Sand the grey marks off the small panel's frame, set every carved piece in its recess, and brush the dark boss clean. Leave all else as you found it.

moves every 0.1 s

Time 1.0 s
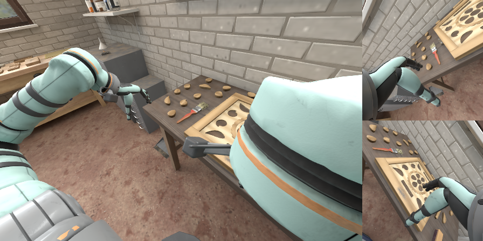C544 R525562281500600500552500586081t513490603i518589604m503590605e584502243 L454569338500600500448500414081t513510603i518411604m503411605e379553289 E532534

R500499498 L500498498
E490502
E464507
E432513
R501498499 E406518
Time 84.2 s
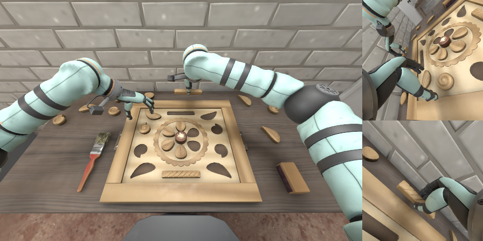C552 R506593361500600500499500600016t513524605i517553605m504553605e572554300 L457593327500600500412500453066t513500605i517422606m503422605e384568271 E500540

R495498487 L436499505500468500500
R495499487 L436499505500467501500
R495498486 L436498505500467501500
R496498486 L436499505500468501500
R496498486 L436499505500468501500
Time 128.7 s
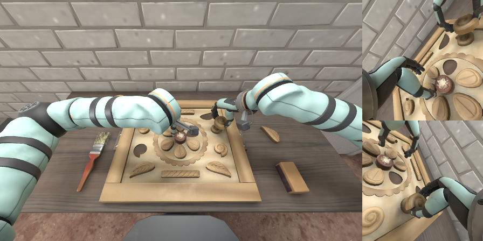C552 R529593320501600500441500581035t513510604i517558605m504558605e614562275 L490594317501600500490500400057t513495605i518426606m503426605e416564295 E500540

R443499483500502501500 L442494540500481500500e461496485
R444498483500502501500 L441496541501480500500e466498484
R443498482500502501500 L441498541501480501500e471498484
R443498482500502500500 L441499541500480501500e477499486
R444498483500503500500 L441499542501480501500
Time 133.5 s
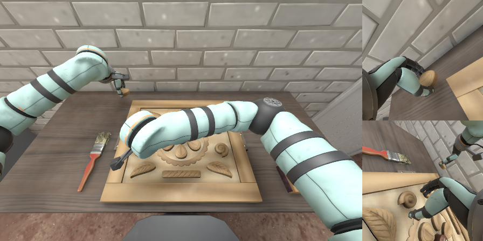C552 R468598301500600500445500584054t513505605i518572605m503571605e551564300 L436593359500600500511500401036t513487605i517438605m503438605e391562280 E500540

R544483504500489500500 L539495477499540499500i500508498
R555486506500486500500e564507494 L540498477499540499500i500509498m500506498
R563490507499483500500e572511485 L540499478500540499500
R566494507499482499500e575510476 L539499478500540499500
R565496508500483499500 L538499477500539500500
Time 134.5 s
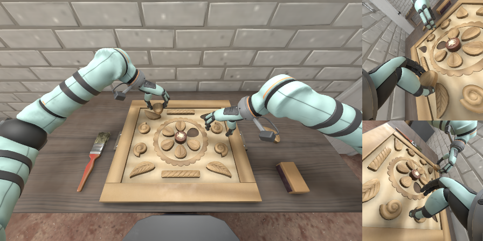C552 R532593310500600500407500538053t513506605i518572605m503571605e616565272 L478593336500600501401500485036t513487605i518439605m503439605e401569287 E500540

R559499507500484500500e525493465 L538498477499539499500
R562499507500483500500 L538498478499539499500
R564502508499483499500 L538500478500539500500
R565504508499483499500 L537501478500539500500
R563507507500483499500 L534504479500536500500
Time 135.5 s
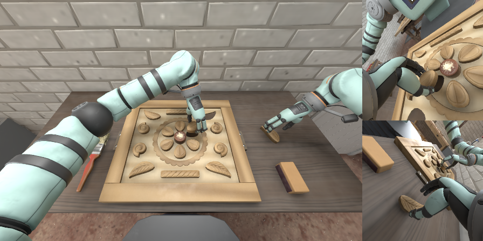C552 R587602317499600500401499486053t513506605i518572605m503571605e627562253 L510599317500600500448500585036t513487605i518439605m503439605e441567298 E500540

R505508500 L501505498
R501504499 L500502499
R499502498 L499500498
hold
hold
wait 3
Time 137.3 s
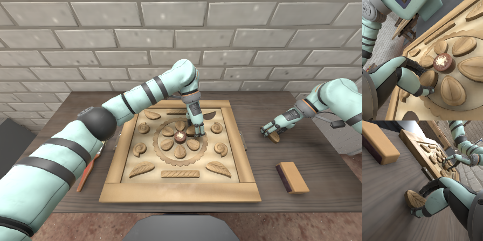C552 R587610317500600500401500484040t513512605i517565605m503564605e626567253 L510605317501600500452500588036t513487605i518439605m504439605e443570297 E500540

R499500499t500504500i500495500m500495500 L499503499
Rt500504500i500495500m500495500 L499501499
Rt500505500i500495500m500495500
Rt499500500i500495500m500499500
Rt500499500i500495500
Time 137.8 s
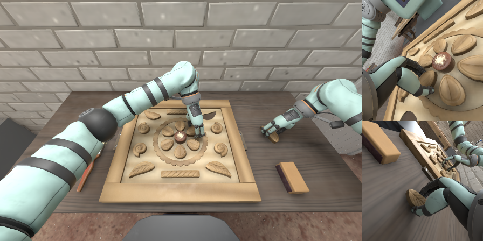C552 R587610317500600500401500484033t513514605i517558606m503560606e626567254 L510606317500600500452500588036t513487605i518439605m504439605e443571297 E500540

Rt500505499i500498499m500498499
Rt501512498i500496499m500496499 Lt500490499i499506499m500504499
R499495499t501517497i500494498m500494498 Lt500496500i500502500m500501500
R499491499i500492498 L499497499t500501500i500499500m500499500
R498485499500501500500i500491498m501493498 Lt500501500i500499500
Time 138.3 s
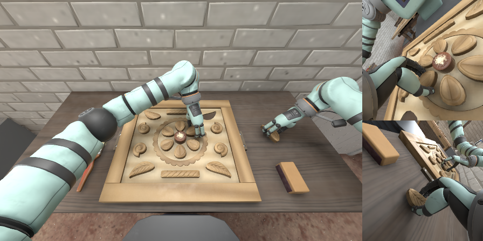C552 R587608317500600500401500484030t513516605i518558605m503560605e626566254 L510606317500600500452500588039t513488605i518437606m504437606e443571297 E500540

R495479500500503500500 L499497499t500502500i500498500m500498500
R489474502500508500500 L498495498t500502500i500498500m500497500
R482472505500514500500t501515497 L498493498t500505500i500494500m500493500
R473476508500521500500 L496489498500499500500t500507500i500490500m500490500
R465481511500526500500 L492485498500497500500t500505500
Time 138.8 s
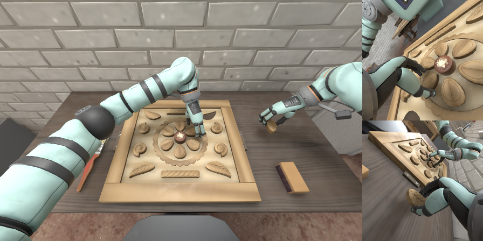C552 R577596321501600499401501511030t513516605i518557605m504559605e627560254 L509602317500600500451500587053t513494605i518429606m504429606e442569298 E500540

R460486513500529500500 L484481496500495500500
R459491514501531500500 L473480494500491500500
R461495513501530500500 L459483492500486500500
R463497511501527501500e491506517 L446486490499483500500e441506487
R466498510501525501500 L436490488499479500500
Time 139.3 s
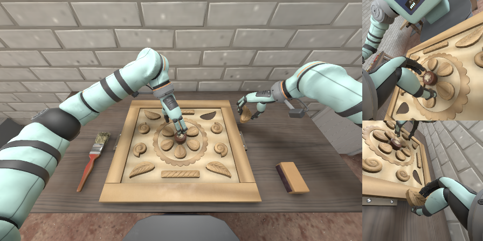C552 R556593328500600499421501561030t513516605i518557605m504559605e624559261 L488593313501600501431500572057t513496605i518426606m504426606e420569295 E500540

R469498510501523501500 L430494486499477500500
R470498509501522500500 L428497486499476500500
R471499509501522500500 L428500486499476500500
R471500509501523500500 L428502486499476500500e441496443
R471501509500523500500 L429505486499476501500e450492439
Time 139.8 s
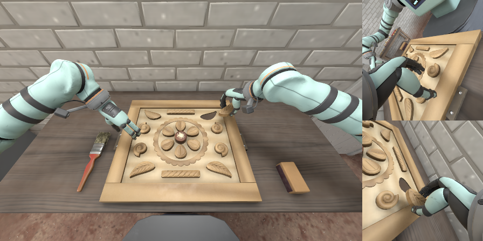C552 R540593334500600500454500589030t513516605i518557605m504559605e615561274 L449593306501600501406501534057t513496605i518426605m504426606e382568269 E500540

R472503509500522500500 L435509487499478501500e461489441
R474505508500520500500 L443512489499481501500
R479508507501517500500 L456515491499485501500
R485509505501513501500 L468517493499489500500
R491509503500509501500 L480517496500494500500
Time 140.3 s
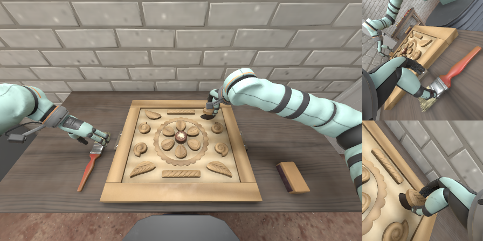C552 R529598338500600500485500599030t513516605i518557605m504559605e602563286 L424602301501600500400501505057t513496605i518426605m504426606e367563242 E500540

R495508501500505500500 L490514497500497501500
R498505500 L497510498
R501503499 L500505499
L501501499
hold
hold
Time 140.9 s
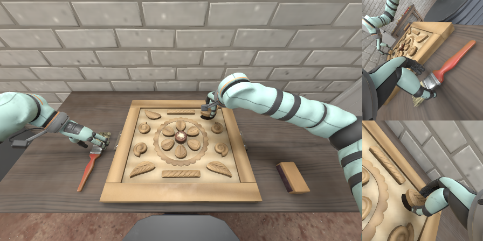C552 R527600339500600500488500599030t513516605i518557605m504559605e600565287 L422606301500600500400500503057t513496605i518426605m504426606e367565239 E500540

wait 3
R502499499 L502498499
Rt502515497
hold
R501498499 L501499498
hold
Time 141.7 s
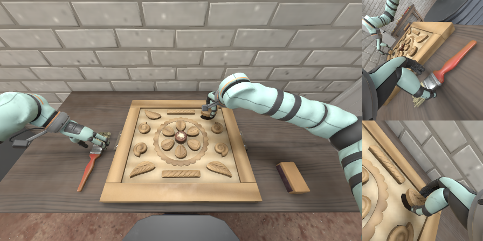C552 R528600339500600500488500599030t514516605i518557605m504559605e600565287 L422606301500600500400500503057t513496605i518426605m504426606e367565239 E500540

R501500498500499500500t501514497i499492498m499495499 L501501499t500496500i500504500m500505500
R501504498500497500500 L502505499500499500500
R501507498500496500500t500513498i499493498 L502507498i500504500m500505500
R501507499500497500500 L502507498t500496500i500505500m500505500
R500506499 L501505499501500501500i500505500m500505500
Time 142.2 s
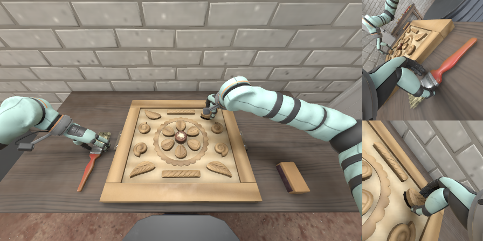C552 R528603338500600500483500599030t514516605i517558605m503559606e601567286 L423610300501600499400501502048t513492605i518431606m504432606e367568239 E500540

R500505499500499500500 L501503499t500497500i500505500m500506500
R501504499 L501502498t500496500i500505500m500506500
R501502498 Lt500496500i500506500m500506500
Lt500496500i500506500m500506500
R501500499 Lt500501500i500506500m500501500
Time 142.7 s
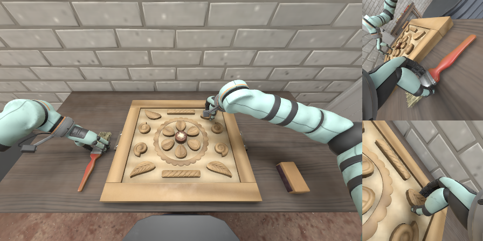C552 R528606338500600500482500598030t514516605i517558605m503559606e601568286 L423611300500600500400500502037t513489605i518439606m504439606e368569239 E500540

Rt499512498 Lt500496499i500502499m500502499
Lt500490499i500503499m500502499
Lt501486498i500505499m500503499
Rt500514497i500492498m501494498 Lm500504499
R500499498i500491498 Lt501487498i499508498m500505498
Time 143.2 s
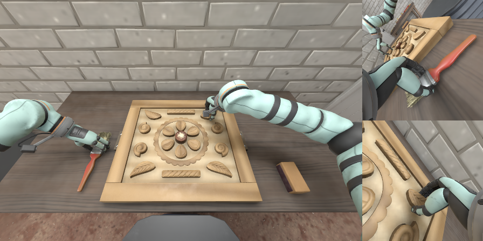C552 R528606338500600500482500598030t513516605i517558605m503559606e601569286 L423611300500600500400500502036t513487604i518439606m504439606e368569239 E500540

Rt500515497
R499499498
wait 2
R500500499
R501500499
hold
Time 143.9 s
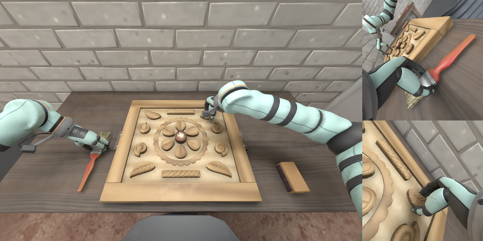C552 R527606338500600500482500598030t513516605i517558605m503559605e600569286 L423611300500600500400500502035t513487604i517440605m503440605e367569239 E500540

hold
R501499499t500507499i500496499m500497499 L500494500
Rt500501500i500500501m500499500 L501489500
R501498499t500499500i500501500m500501500 L503481499
R501497499t500499500i500502500m500502500 L506472498499500500500
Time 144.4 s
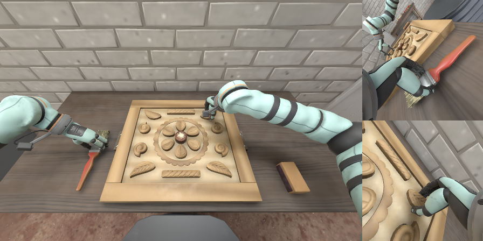C552 R527606338500600500482500598032t513515605i517559606m503560606e601568286 L423607300500600500400500502035t513487604i517440605m503440605e367566239 E500540

R501496499t500498500i500502500m500502500 L514466498497500500500
R501493499t500497500i500503500m500503500 L525464498495499500500
R504488498t500495500i500507500m500506500 L540469497492499500500
R509483496t500497500 L553476496490499500500
R520479492500498500500t500499500i500505500 L563483495489499500500
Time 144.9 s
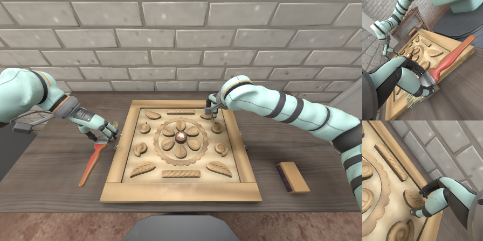C552 R529601337500600500482500598043t513510605i517565606m503566606e602565285 L441591299499599488400499501035t513487604i517440605m503440605e371560254 E500540

R533476487500496500500 L570489494487499500500t500488499i500507499m500504500
R548477480500495500500 L574494494486499499500
R560479475500495501500 L574498494487499499500e549518551
R565482473500494501500 L570499494488499499500e551516544
R563486474499494500500 L563499494489499499500e549512535
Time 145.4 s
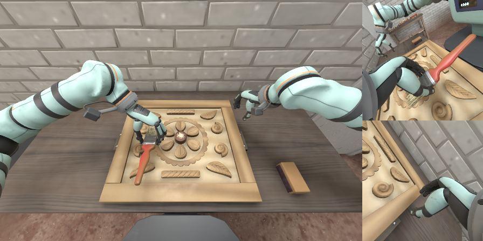C552 R556590327499600500473499596044t513511605i517567606m503567606e624552262 L479588296499593464400499500035t513487605i517440605m503440606e394566282 E500540

R552490479499495499500 L551499495491499499500
R538493484500496499500 L538500497493499499500
R523495490 L524500498495499499500
R512496495500499500500 L513500499
R505497497 L505499499
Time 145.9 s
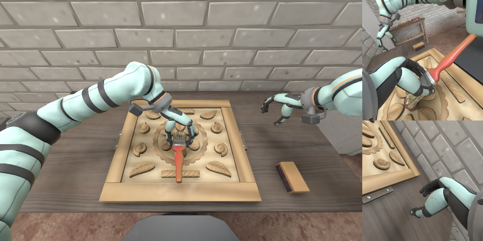C552 R575587320500600500467500594044t513511605i517567606m503567606e630536241 L498588295500588452400499499035t513487605i517440605m503439606e409568292 E500540

L501499499
L500499499500500499500
L499499499
hold
hold
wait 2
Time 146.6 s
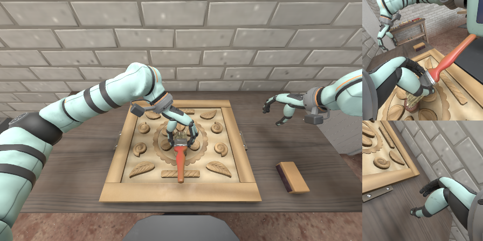C552 R575587320500600500467500594044t513511605i517567606m503567606e630535241 L499588295501588452400500499035t513487605i517440605m503439606e410569291 E500540

R498499499 L498498499
hold
L498499499
hold
R499498498
hold
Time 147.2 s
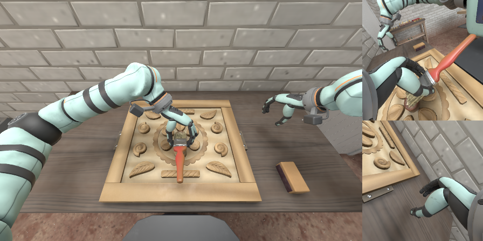C552 R575587320500600500467500594044t513511605i517567606m503567606e630535241 L498588295501588452400500499035t513487605i517440605m503439606e409569291 E500540

L499501499
L499505499
L499507499
L499507499
L499506498
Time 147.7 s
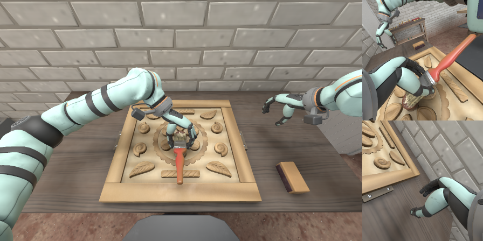C552 R575587320500600500467500594044t513511605i517567606m503567606e630535241 L498592295501588452400500499035t513487605i517440605m503440606e409571291 E500540

L499504498
L499502503
L499500511
L500498507
L500498494
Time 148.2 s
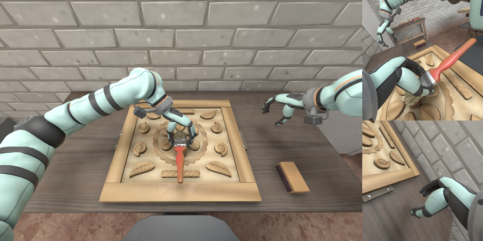C552 R575587320500600500467500594044t513511605i517567606m503567606e630535241 L498593297501588452400500499035t513487605i517440605m503440606e410571291 E500540

L499499484500500500500
L498499480
L499498489
L499498505
L499499514
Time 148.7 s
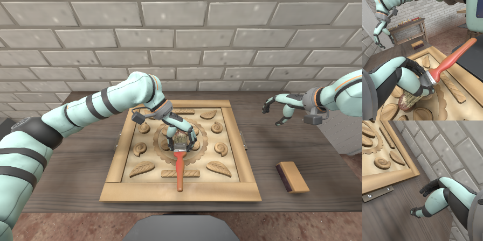C552 R575587320500600500467500594044t513511605i517567606m503567606e630535241 L498593294501588452400500499035t513487605i517440605m503440606e409572290 E500540

L499499517
hold
L499498493
L499499483
L499499481
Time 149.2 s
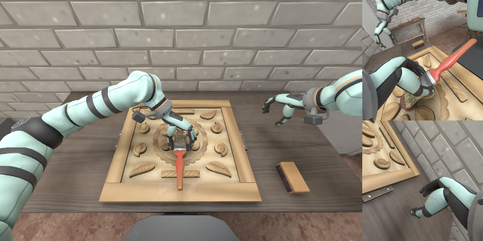C552 R575587320500600500467500594044t513511605i517567606m503567606e630535241 L498593293501588452400500499035t512487605i517440605m503440606e409571290 E500540

hold
L499498505
L499498515
L499499517
hold
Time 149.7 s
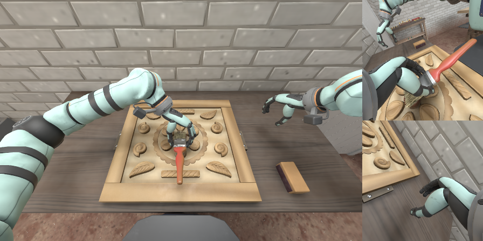C552 R575587320500600500467500594044t513511605i517567606m503567606e630535241 L498593298501588452400500499035t512487605i517440605m503440606e410571291 E500540

L500498493
L499498483
L499499481
hold
L499499505
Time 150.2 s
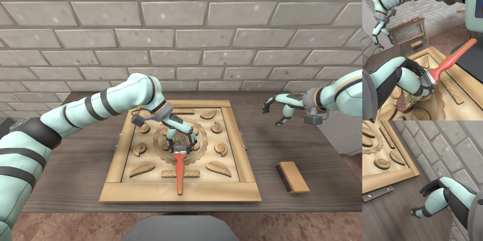C552 R575587320500600500467500594044t513511605i517567606m503567606e630535241 L498593292501588452400500499035t512487605i517440605m503440606e408571290 E500540

L499498514
L499498517e507501502
hold
L499499493
L499499487
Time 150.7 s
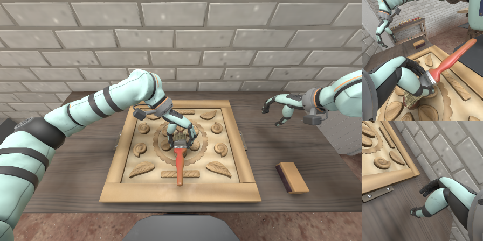C552 R575587320500600500467500594044t513511605i517567606m503567606e630536241 L498593296501588452400500499035t512487605i517440605m503440606e410572290 E500540

hold
hold
hold
L499498499
L499497498
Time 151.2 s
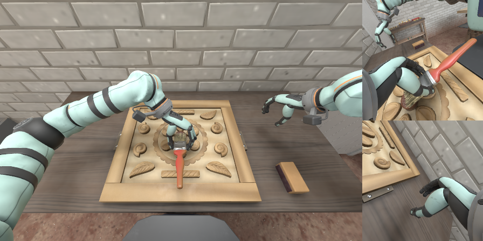C552 R575587320500600500467500594044t513511605i517567606m503567606e630536241 L498593295500588452400500499035t512487605i517440605m503440606e409572290 E500540

L498495499
L494493499501500500500
L484491500503500500500
L472491501505500500500
L458492501507501500500
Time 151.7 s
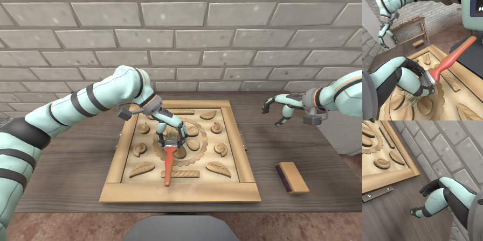C552 R575587320500600500467500594044t513511605i517567606m503567606e630536241 L489590295500590457400500499035t512487605i517440605m503440606e403569288 E500540

L445493502510501500500
L435495503512501500500
L429497503513501500500
L427501503513501500500e456491450
L427506504513501500500
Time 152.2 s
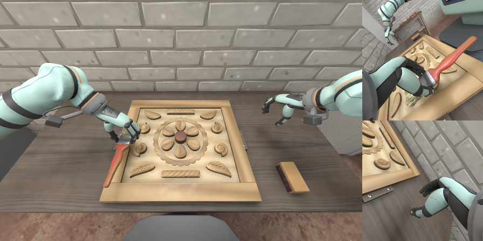C552 R575587320500600500467500594044t513511605i517567606m503567606e631535241 L452589298501598480400501500035t512487605i517440605m503440606e378563265 E500540

L432511503512502501500
L438515503511502501500
L449521502509501501500
L461525501507500501500
L475524501505500501500
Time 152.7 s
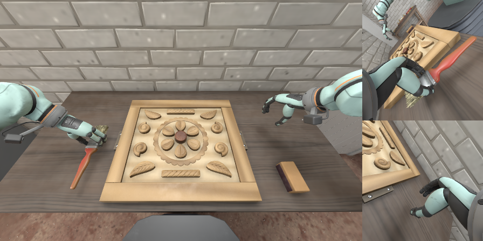C552 R575587320500600500467500594044t513511605i517567606m503567606e631536241 L424600300501600498400501502035t512487605i517440605m503440606e367560242 E500540

L487521500503501501500
L494515500
L498508500
hold
hold
hold
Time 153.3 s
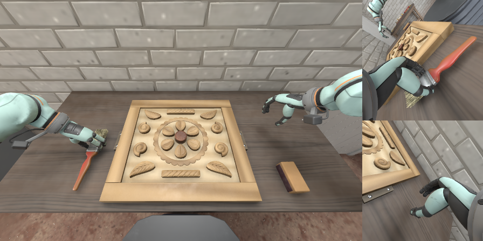C552 R575587320500600500467500594044t513511605i517567606m503567606e631536241 L422607300500600500400500503035t512487605i517440605m503440606e366564239 E500540

hold
hold
L501499499
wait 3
L500502499
L501506499
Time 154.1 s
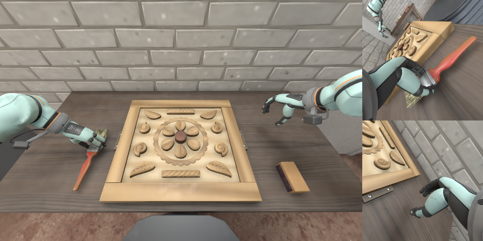C552 R575587320500600500467500594044t513511605i517567606m503567606e631536241 L422607300500600500400500503035t512487605i517440605m503440606e367564239 E500540

L501507499e502511499
L500506499
L500504499
L500502499
hold
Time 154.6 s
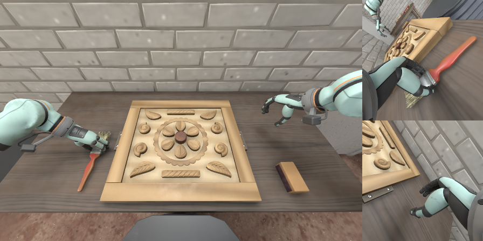C552 R575587320500600500467500594044t513511605i517567606m503567606e631536242 L422611301500600500400500503035t512487605i517440605m503440606e367568239 E500540

hold
L500498499t500490499i500505499m500504499
L500497499t500497500i500502500m500501500
L500496499t500501500i500499500m500499500
L500496499t500501500i500499500m500498500
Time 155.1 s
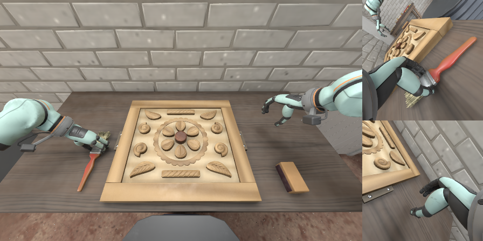C552 R575587320500600500467500594044t513511605i517567606m503567606e631536242 L422611301500600500400500503037t512489605i517439606m503439606e367568239 E500540

L500494498t500502500i500498500m500498500
L500491499t500502500i500497500m500497500
L500485501501499499500t500505500i500493500m500493500
L499478503501497499500t500503500i500493500m500493500
L499471508500495500500t500501499m500495499
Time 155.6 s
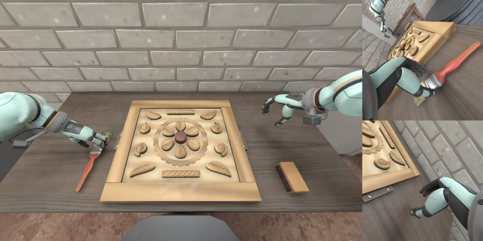C552 R575587320500600500467500594044t513511605i517567606m503567606e631536242 L422604302501600500400501500048t512493605i518433606m503432606e366564239 E500540

L498468514499492500500t500499499
L497469523500488500500
L497472528500486500500t500499500
L497478525500487500500
L498484519501490500500
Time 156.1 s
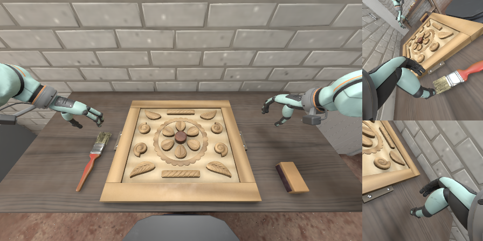C552 R575587320500600500467500594044t513511605i517567606m503567606e631536241 L421589314500600499402500479049t512491604i518431606m503430605e368557247 E500540

L499490512501493500500
L499496506
L500498502500499500500
hold
hold
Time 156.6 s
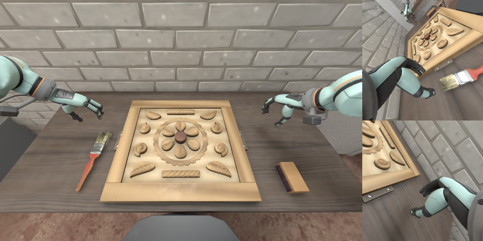C552 R575587320500600500467500594044t513511605i517567606m503567606e631536241 L420587318500600499404500473048t512491604i518431606m503430605e368557249 E500540

hold
hold
hold
hold
hold
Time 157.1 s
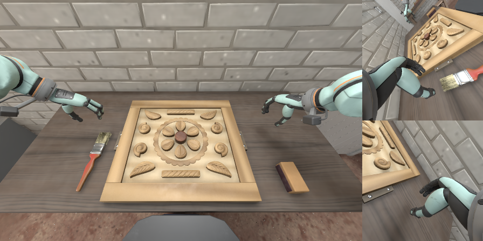C552 R575587320500600500467500594044t513511605i517567606m503567606e631536241 L420587318500600500404500473048t512491604i518431606m503430605e368557249 E500540

hold
hold
hold
hold
hold
